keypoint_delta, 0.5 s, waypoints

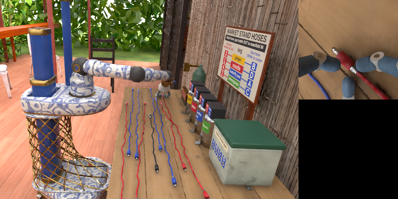R 148 592 1668, -3 79 62, 4 62 -78, 24, tips 0 -20 133, 17 10 133, -17 10 133. Base. Camera 606, 3 36 93, 100 -7 0

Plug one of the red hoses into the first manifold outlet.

R499506500501504497501498504t500500500i500500500m500500500 B500500500
